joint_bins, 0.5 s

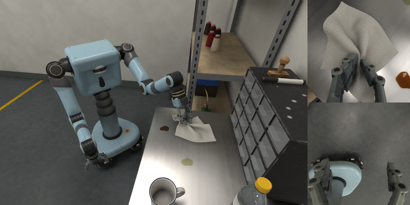R joints 30 0 86 0 -115 0, 488 -241 568, -15 0 -99, 0 -100 0, 104. L joints 71 -3 69 -3 -101 -4, 751 220 890, 49 1 -87, -8 -100 -5, 8. Torso joints 247. Camera 1153 -232 1482, -66 42 -62, 56 83 -3

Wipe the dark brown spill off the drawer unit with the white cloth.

128 128 128 128 128 128 255 119 122 147 142 117 106 11 128
